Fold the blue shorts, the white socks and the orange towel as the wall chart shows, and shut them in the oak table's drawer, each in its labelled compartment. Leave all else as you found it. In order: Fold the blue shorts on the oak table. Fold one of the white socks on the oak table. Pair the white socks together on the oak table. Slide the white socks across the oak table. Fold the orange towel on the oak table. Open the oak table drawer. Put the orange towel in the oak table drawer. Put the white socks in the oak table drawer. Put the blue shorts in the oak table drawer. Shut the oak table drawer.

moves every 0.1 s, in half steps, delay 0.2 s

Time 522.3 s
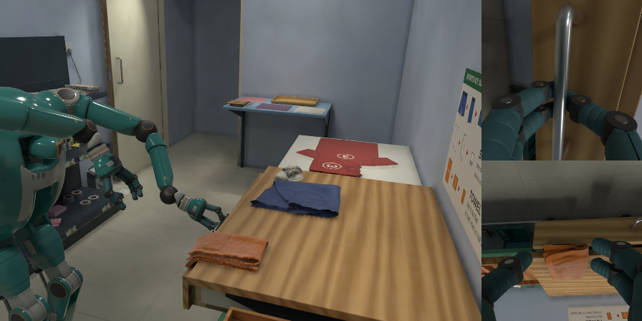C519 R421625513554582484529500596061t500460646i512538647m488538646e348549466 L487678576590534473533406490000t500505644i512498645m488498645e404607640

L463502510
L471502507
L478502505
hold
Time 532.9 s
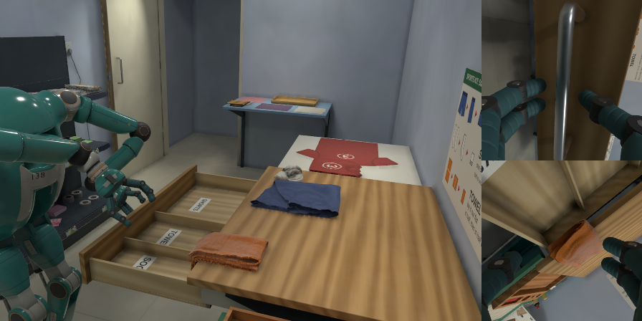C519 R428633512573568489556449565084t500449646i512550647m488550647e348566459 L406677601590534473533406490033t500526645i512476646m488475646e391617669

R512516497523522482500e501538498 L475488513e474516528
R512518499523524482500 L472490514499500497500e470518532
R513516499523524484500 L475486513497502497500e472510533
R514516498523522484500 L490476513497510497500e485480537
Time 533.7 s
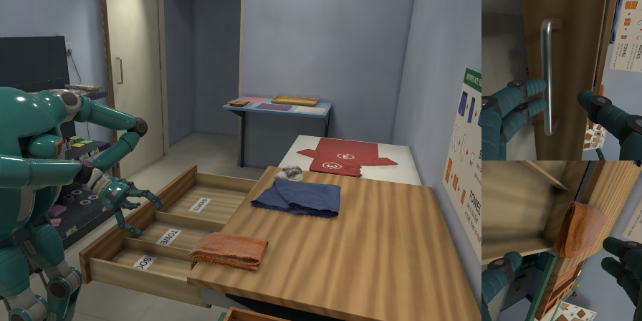C519 R434640511583553483555420522084t500449646i512550647m488550647e349583460 L399669607588530464528405489032t500525645i512476647m488476647e385614680

R512518497523524484500 L515456516496526494500
R513518499523522484500 L515454516495526491500
R513518499521520483500 L513456515495524491500
R520518496511514485500 L517460512497518497500
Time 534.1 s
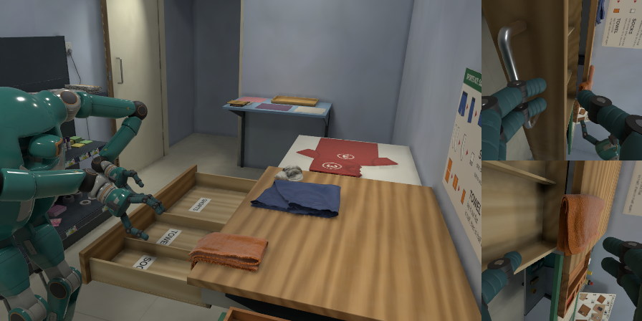C519 R437643510586546477547412499084t500449646i512550647m488550647e350593462 L402659610581524446520403487032t500525645i512476647m488476647e383598689

R527520493501506487500 L523462508500512500500
R530522492497500488500e507518514 L526464505500508500500e484446515
R528524491496498489500 L526464505500508500500
R530520492496498489500 L524464504500508500500
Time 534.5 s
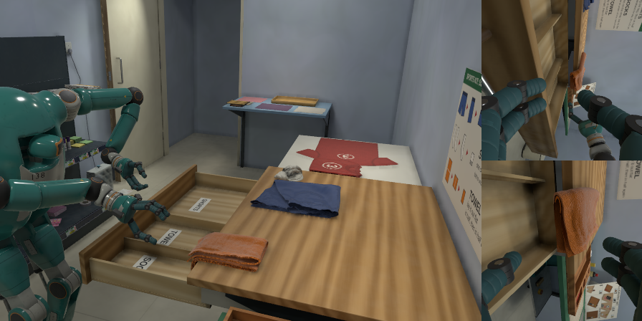C519 R442647509588538473536408489084t500449646i512550647m488550647e351601465 L406650612574521437516402486032t500525645i512476647m488476647e378583696

R528520491497500488500 L529464504500506500500
R528522491497500488500 L545468503501500503500
R527524493496500489500 L563472502504492506500
R530522492496500489500 L571474499505488509500
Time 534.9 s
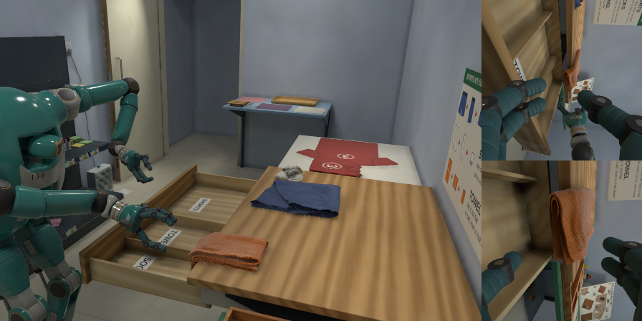C519 R448651507591530472528404492084t500449646i512550647m488550647e352605468 L412643613571522433516402485032t500525645i512476647m488476647e373573700

R530522492498500490500e508518521 L572474500505486509500
R528522491498500490500e510518522 L572474502506486507500
R526518492496500489500e507518523 L572476502507486508500
R515514496497500492500 L572476500507486510500
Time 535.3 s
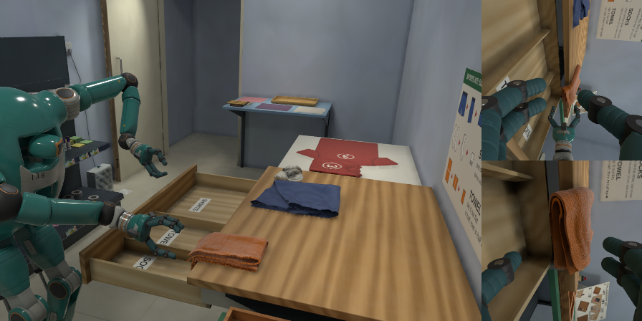C519 R455656506593522472521402494084t500449646i512550647m488550647e353610473 L428637613575528441523404483032t500525645i512476647m488476647e372568700

R507502499 L572474500505486509500
L572476502505486509500
L572474500507486510500e523480478
L572476500507486508500e527476475
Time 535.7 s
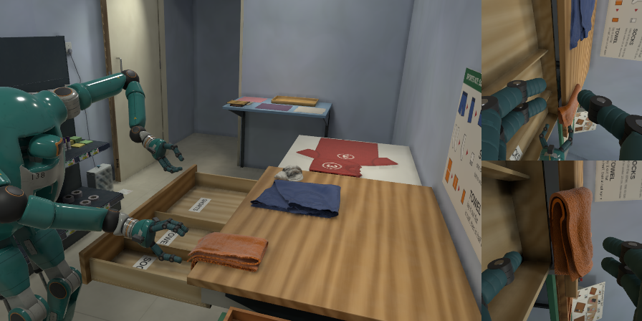C519 R458658505594517471516401495084t500449646i512550647m488550647e354613476 L444632613579535450530406482032t500525645i512476647m488476647e374564697

L568478500506488507500e528478471
L541488501504492506500
hold
L501498503
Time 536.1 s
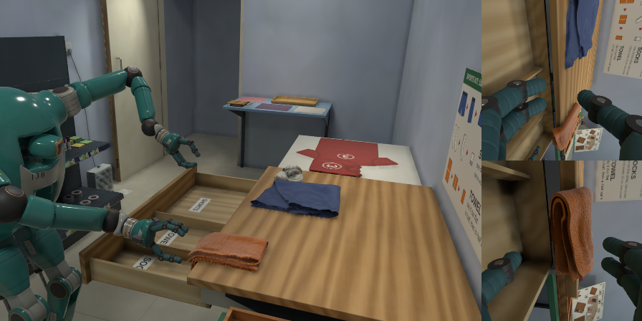C519 R457658505594517472517402495084t500449646i512550647m488550647e354613476 L458627614581542459537409481032t500525645i512476647m488476647e379560692

hold
hold
hold
hold
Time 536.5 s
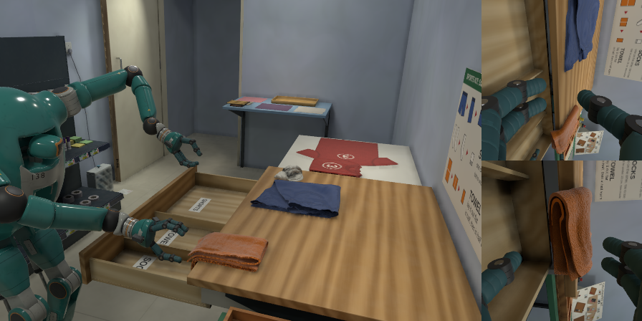C519 R458658505594517471516401495084t500449646i512550647m488550647e354613476 L459627614581543459538410481032t500525645i512476647m488476647e380559691

R500500500
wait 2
R515500496
R530498492
R535496491
R535498491
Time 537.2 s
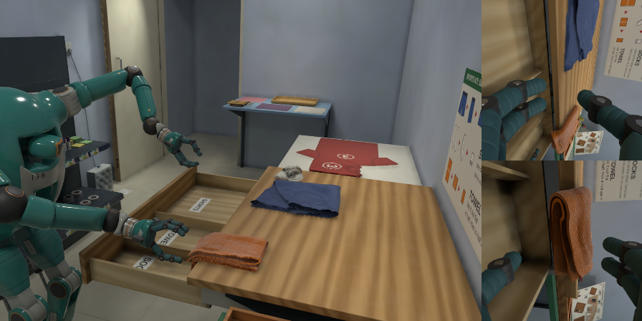C519 R459658504594517471516401495084t500449646i512550647m488550647e354613477 L459627614581543459538410481032t500525645i512476647m488476647e380559691

R533498491
R533498491e515492520
R532498492
R533496491
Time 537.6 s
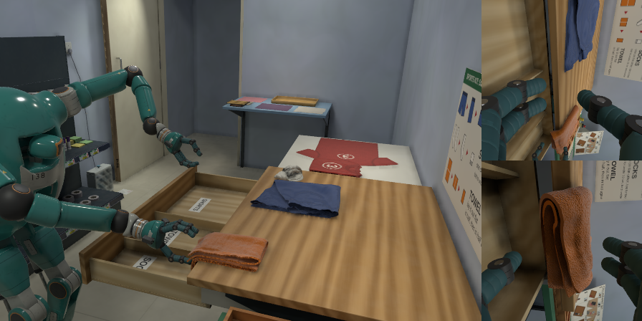C519 R466657502594517471516401496084t500449646i512550647m488550647e357613480 L459627614581543459538410481032t500525645i512476647m488476647e380559691

R527500493
R521498492
R518498495
R518496495
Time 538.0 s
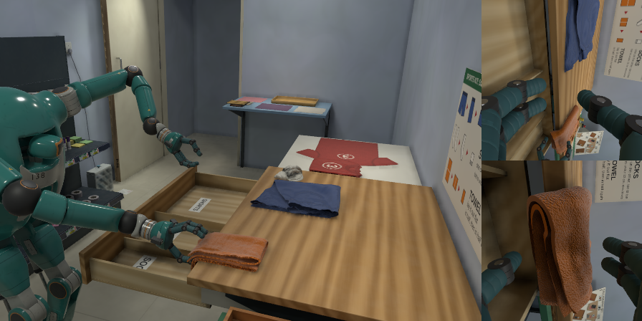C519 R472657501594517471517401496084t500449646i512550647m488550647e360612485 L459627614581543459538410481032t500525645i512476647m488476647e380559691

R518496495
R518498495
hold
hold
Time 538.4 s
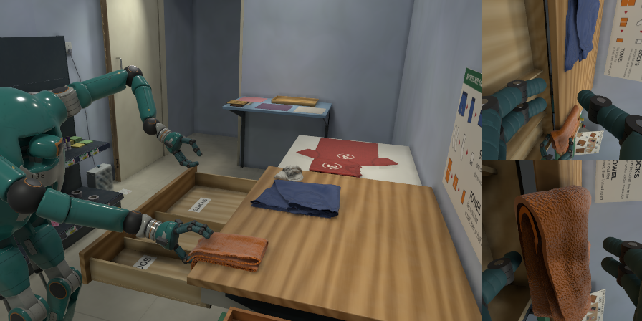C519 R477656500594517471517401496084t500449646i512550647m488550647e361612488 L459627614581543459538410481032t500525645i512476647m488476647e380559691

R500500500
hold
Rt500506500i500496500m500496500
Rt500507500m500495500
R500498500t500505500i500495500m500495500
Ri500495500m500495500
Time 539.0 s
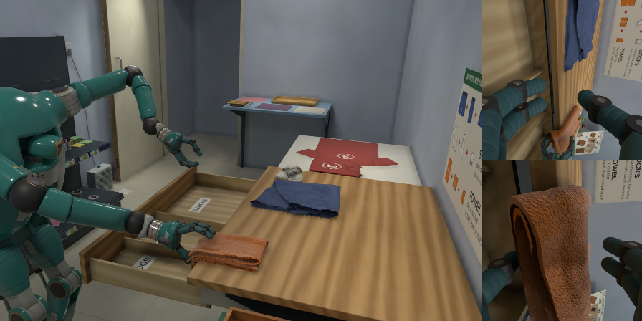C519 R478656499594517471517401496082t500450646i512549647m488549646e362612489 L459627614581543459538410481032t500525645i512476647m488476647e380559691

Ri500495500m500495500
Rt500501500i500495500m500495500
Rt500502500i500495500m500495500
Rt500504500i500495500m500495500
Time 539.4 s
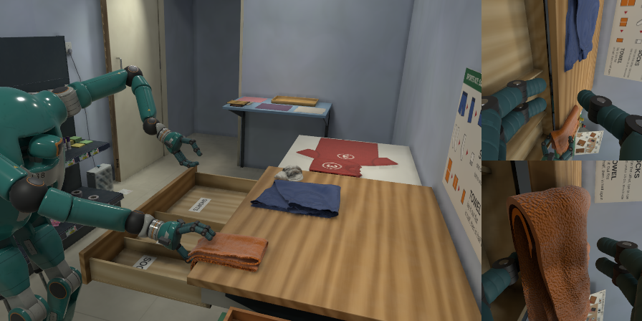C519 R478656499594517471517401496071t500455646i512543647m488543646e362612489 L459627614581543459538410481032t500525645i512476647m488476647e380559691

Rt500505500i500495500m500495500
Rt500505500i500495500m500495500
Rt500505500i500495500m500495500
Rt500505500i500495500m500495500
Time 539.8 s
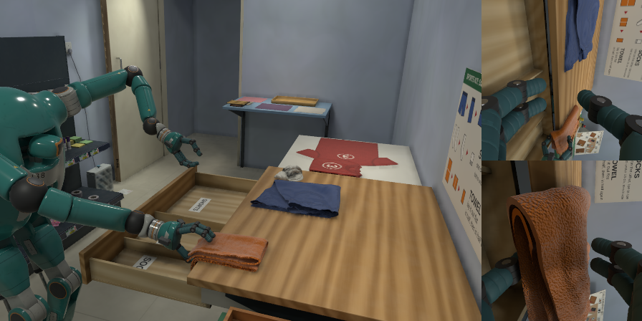C519 R478656499594517471517401496062t500458646i512538647m488537647e362612489 L459627614581543459538410481032t500525645i512476647m488476647e380559691

Rt500505500i500495500m500495500
Rt500505500i500495500m500495500
Rt500505500i500495500m500495500
Rt500505500i500495500m500495500
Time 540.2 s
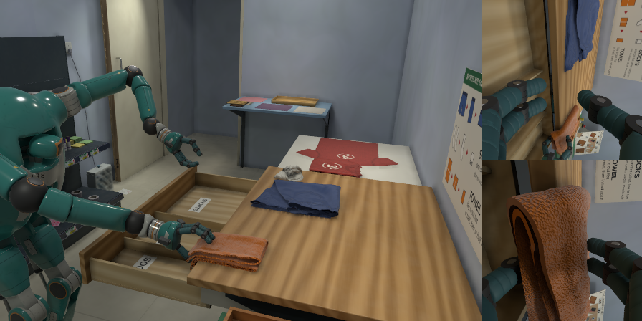C519 R478656499594517471517401496051t500464646i512532647m488532647e362612489 L459627614581543459538410481032t500525645i512476647m488476647e380559691

Rt500506500i500494500m500495500
Rt500501500i500494500m500495500
Ri500494500m500495500
Ri500494500m500495500
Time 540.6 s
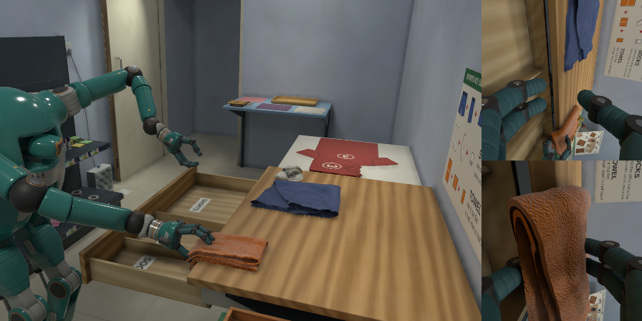C519 R478656499594517471517401496041t500469646i512527647m488527647e362612489 L459627614581543459538410481032t500525645i512476647m488476647e380559691

Ri500493499m500494499
Ri500493499m500494499 L500500500
Ri500493499m500494499
Ri500493499
Ri500493499m500494499
Ri500492499m500494500
Ri500497499
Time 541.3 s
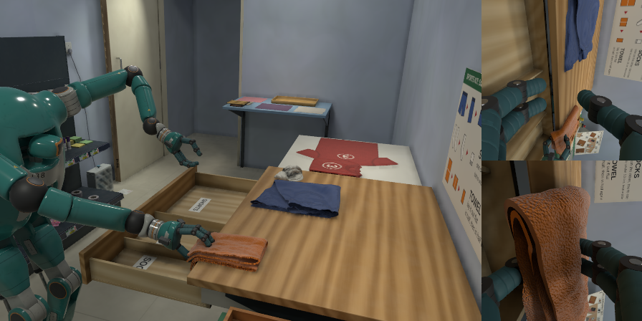C519 R478656499594517471517401496036t500468646i512520648m488521647e362612489 L459627614581543459538410481032t500525645i512476647m488476647e380559691

Rm500493499
Rm500492499
Rt500506499i500493498m500494498
Rt500516496i500485495m500487495
Rt500526491i500478491m500480491
Rt500528490i500477490m500477490
hold
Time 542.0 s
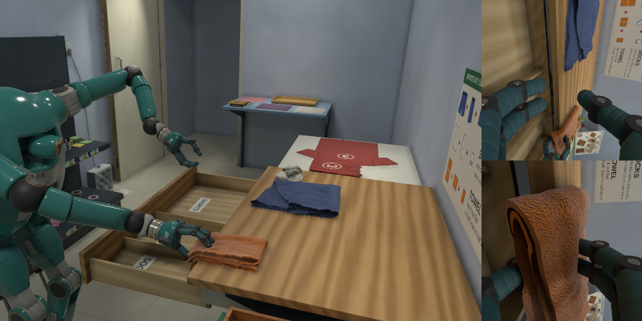C519 R478656499594517471516401496032t500469646i512518648m488518648e362612489 L459627614581543459538410481032t500525645i512476647m488476647e380559691

hold
R497500501
R497498501
hold
R497498501
Rt500522492i500481492m500481492
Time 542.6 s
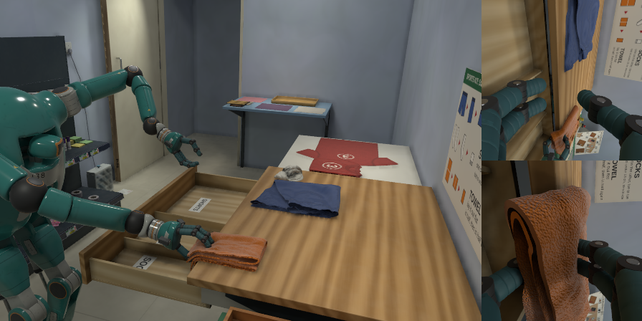C519 R478656499594517471517402496029t500471645i512517647m488517647e362612489 L459627614581543459538410481032t500525645i512476647m488476647e380559691

Rt500515496i500483494m500483494
R503502499t500515496i500484494m500484494
Rt500516495i500483494m500483494
R503502499t500517494i500482493m500482493
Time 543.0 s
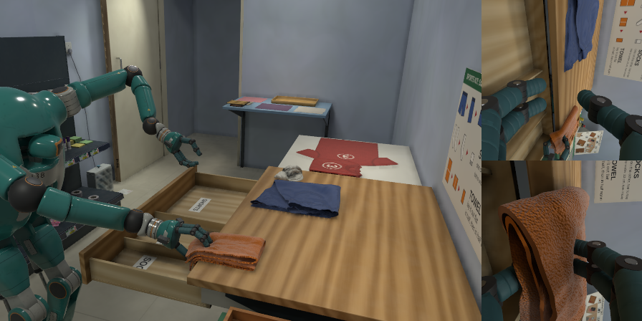C519 R477655500594517471517402496021t500476644i512514646m488514646e362612488 L459627614581543459538410481032t500525645i512476647m488476647e380559691

R503500499t500518493i500481492m500481492
Rt500519493i500481492m500481492
Rt500520493i500480492m500480492
R501500498t500521492i500480491m500480491
Rt500522492i500479491m500479491
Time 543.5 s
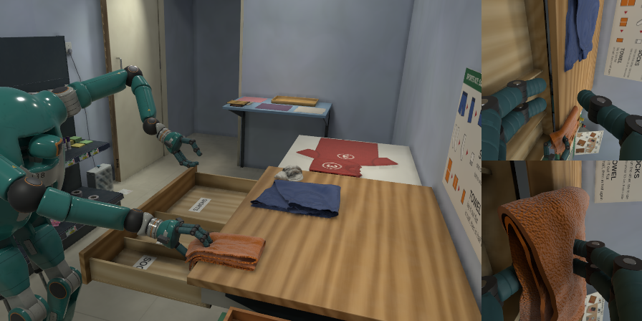C519 R477655500594518471517402495020t500476644i512514647m488514647e362612488 L459627614581543459538410481032t500525645i512476647m488476647e380559691

R501500498t500523491
hold
R500498500i500479491
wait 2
R500498500m500480491
Rt500524490
R498498499m500480491
hold
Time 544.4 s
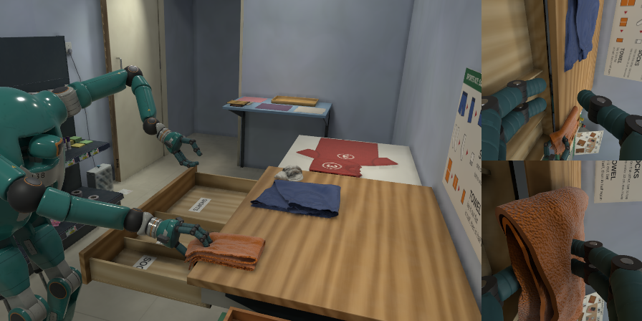C519 R477654500594518471517402495020t500475645i512512647m488512646e361611487 L459627614581543459538410481032t500525645i512476647m488476647e380559691

Rt500525490
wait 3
R497496501
R496494500
R493492501i500481491
R493490501
R492490503t500527489i500482491
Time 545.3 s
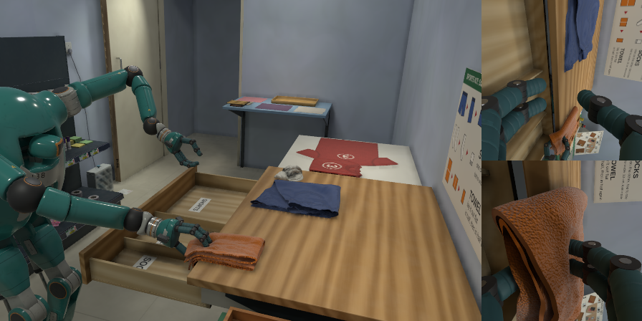C519 R477654500594517471517402495020t500474645i512510646m488510646e361611487 L459627614581543459538410481032t500525645i512476647m488476647e380559691

R490486502m500483492e500486489
R490480502501500503500t500529488
R490472502502500505500
R489464504502500505500i500486493
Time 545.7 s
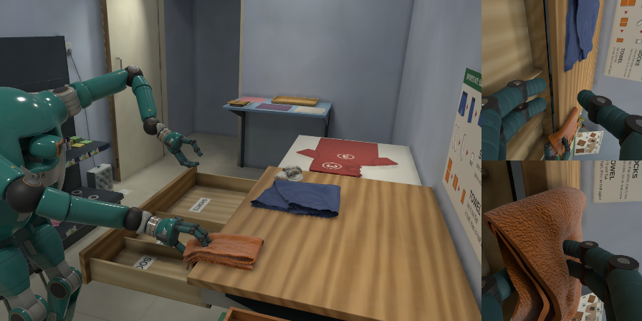C519 R477653500594517471517402495018t500471646i512507645m488506645e361610486 L459627614581543459538410481032t500525645i512476647m488476647e380559691

R495480502503500508500i500486494m500486494
R501480503501500507500
R499478502502498505500
Rt500520491m500486493
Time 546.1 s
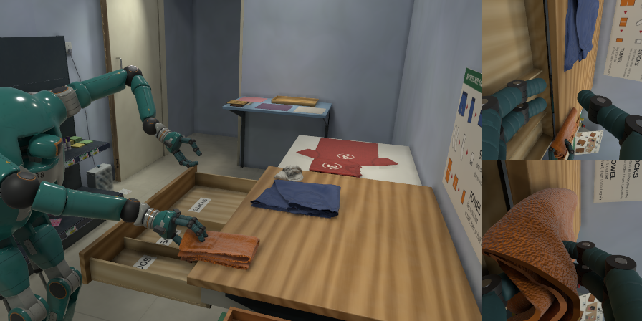C519 R475648500593521472521402494005t500482643i512503644m488504644e361606482 L459627614581543459538410481032t500525645i512476647m488476647e380559691

R498494499t500521491i500486493
R500500500
hold
hold
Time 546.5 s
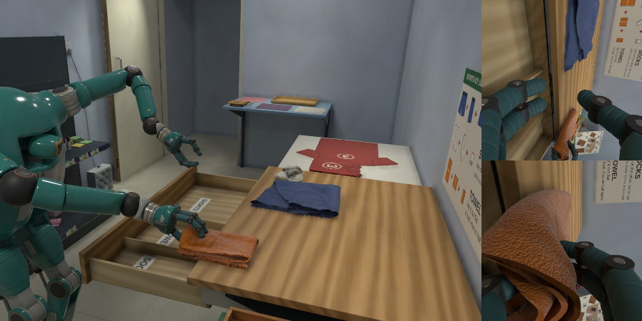C519 R475645500593524473523403493004t500481644i512503644m488503644e361603480 L459627614581543459538410481032t500525645i512476647m488476647e380559691

hold
hold
R500498500
hold
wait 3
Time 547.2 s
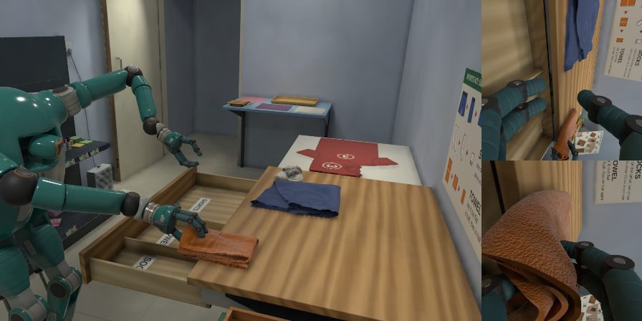C519 R475645500593524473523403493004t500481644i512503644m488503644e361603480 L459627614581543459538410481032t500525645i512476647m488476647e380559691

R497490503
R491478505
R491472505
R493474506499500502500
R493474506e501478492
R492474507e501478492
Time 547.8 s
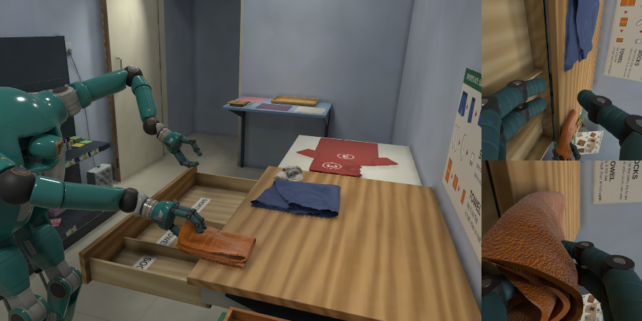C519 R474641501593524473523403493004t500481644i512503644m488503644e361601478 L459627614581543459538410481032t500525645i512476647m488476647e380559691

R490476507e500482491
R491474505
R493472506
R492474507
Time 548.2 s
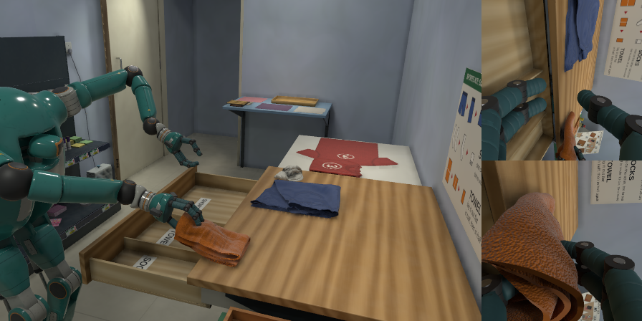C519 R472636502593524472524403493004t500481644i512503644m488503644e361597476 L459627614581543459538410481032t500525645i512476647m488476647e380559691

R492478514
R492480518
R492480523501500503500
R492480523
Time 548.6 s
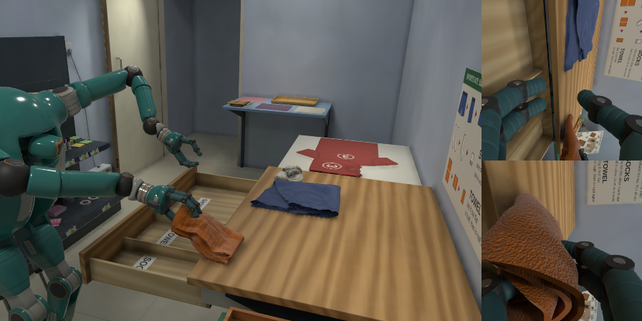C519 R470630504593524472523403493004t500481644i512503644m488503644e360594475 L459627614581543459538410481032t500525645i512476647m488476647e380559691

R493480521
R493482521
R494480524501500503500e507484508
R492482523e507482508
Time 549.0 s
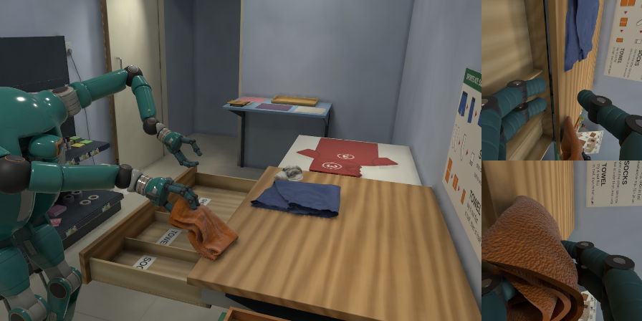C519 R468626509593526472525403493004t500481644i512503644m488503644e361592476 L459627614581543459538410481032t500525645i512476647m488476647e380559691

R492482523
R493486521501500503500
R497488512
hold
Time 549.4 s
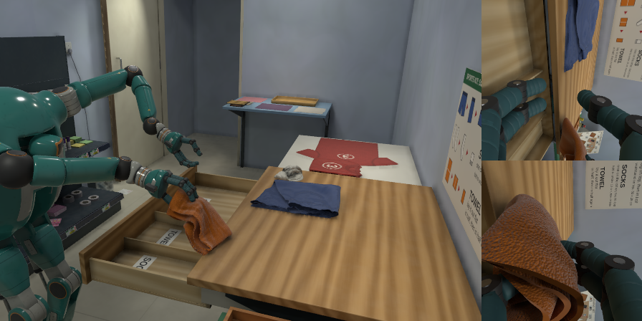C519 R467622514592527473526404493004t500481644i512503644m488503644e362589477 L459627614581543459538410481032t500525645i512476647m488476647e380559691

hold
R500500500
hold
hold
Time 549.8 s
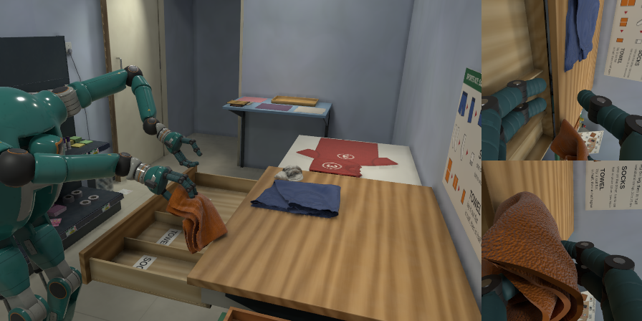C519 R466621515592528472527404492004t500481644i512503644m488503644e363589477 L459627614581543459538410481032t500525645i512476647m488476647e380559691

hold
hold
hold
hold
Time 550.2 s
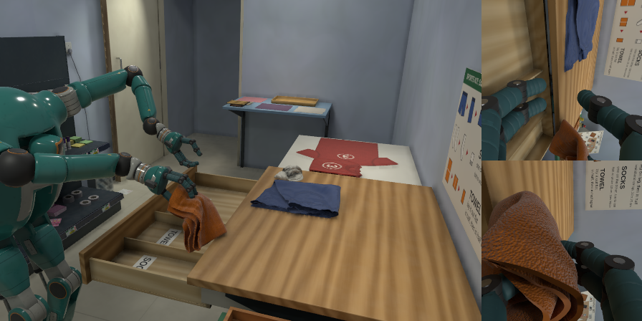C519 R466621515592528473527404492004t500481644i512503644m488503644e363589477 L459627614581543459538410481032t500525645i512476647m488476647e380559691

hold
hold
hold
R500500515
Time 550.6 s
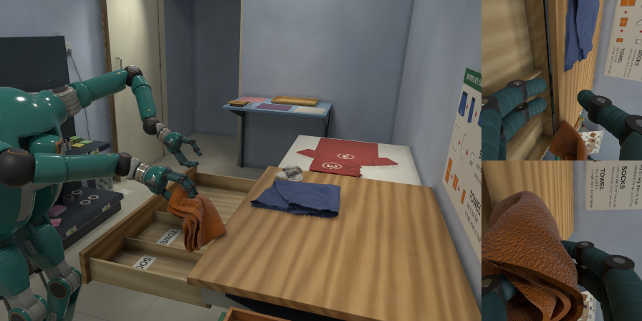C519 R466621515592528473527404492004t500481644i512503644m488503644e363589477 L459627614581543459538410481032t500525645i512476647m488476647e380559691

R499500532
R500498539499500497500
R501498538
R501498538e515500529
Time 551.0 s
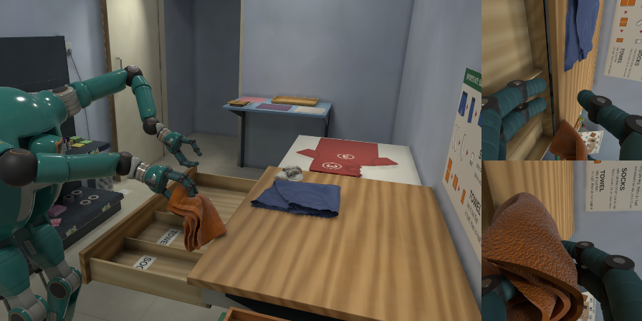C519 R466621518592528473527404492004t500481644i512503644m488503644e364589479 L459627614581543459538410481032t500525645i512476647m488476647e380559691

R500498539e515498529
R501498538499500497500e514500528
R500500539
R501498538
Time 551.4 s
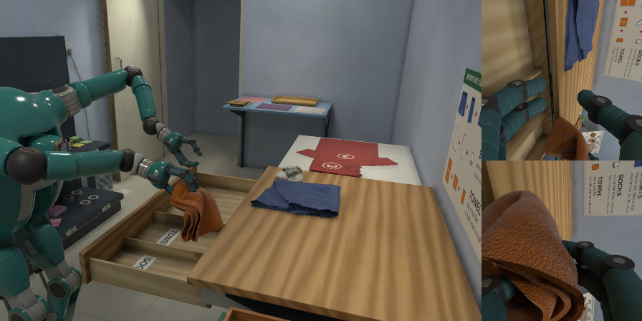C519 R466620526592526472525404492004t500481644i512503644m488503644e367590485 L459627614581543459538410481032t500525645i512476647m488476647e380559691

R501498538
R501498538
R500500539499500497500
R500500539
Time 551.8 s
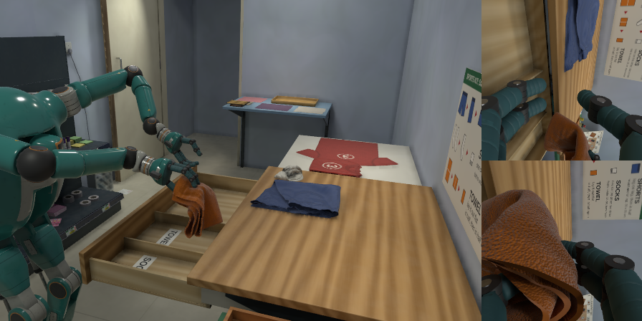C519 R466620535593525472524403493004t500481644i512503644m488503644e369591491 L459627614581543459538410481032t500525645i512476647m488476647e380559691

R501500538e510498531
R504502530
R505508524
R505510522
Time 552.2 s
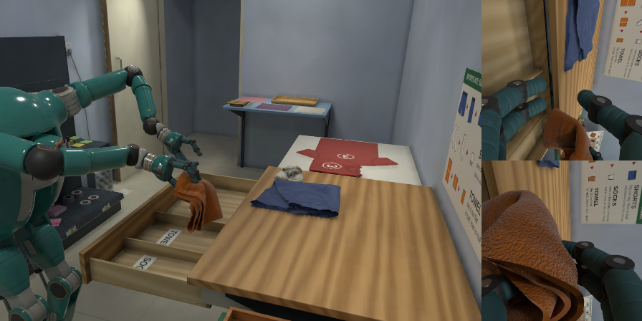C519 R466620543593524472523403493004t500481644i512503644m488503644e371592498 L459627614581543459538410481032t500525645i512476647m488476647e380559691

R506510520499500497500
R505512522
R506512520
R507510523
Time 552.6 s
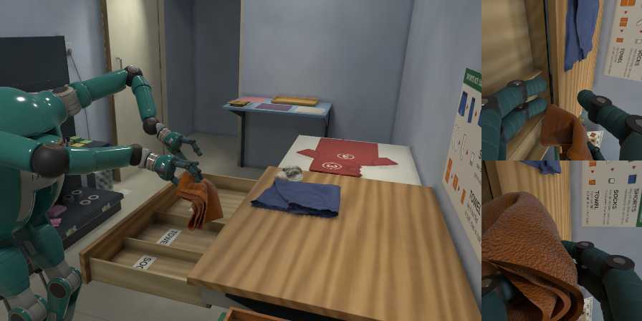C519 R467622548593523472522403493004t500481644i512503644m488503644e372593503 L459627614581543459538410481032t500525645i512476647m488476647e380559691

R506510520
R505516513501500498500
R503524503
R503528499e499510508
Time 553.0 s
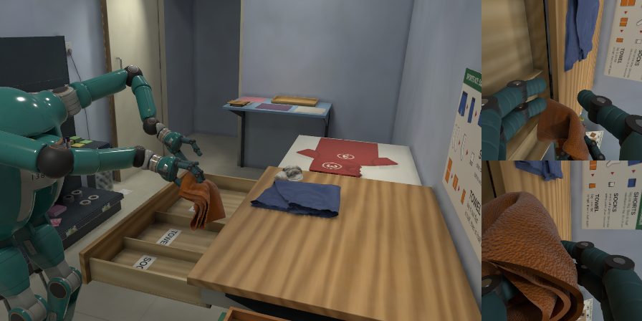C519 R469624552593523472522403494004t500481644i512503644m488503644e373595509 L459627614581543459538410481032t500525645i512476647m488476647e380559691

R503528497498500499500
R503526499
R502528501
R503526499
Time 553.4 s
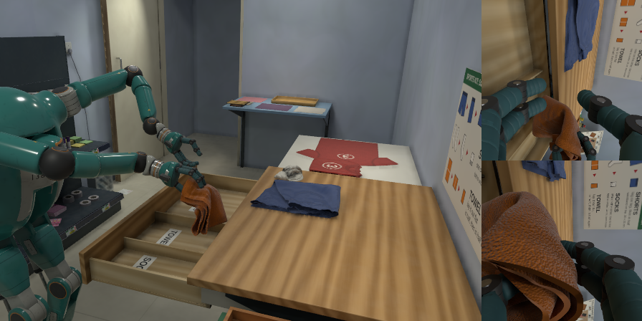C519 R469629553593522472521402493004t500481644i512503644m488503644e372598511 L459627614581543459538410481032t500525645i512476647m488476647e380559691

R503528497
R503528499
R503526499501500498500
R503526499
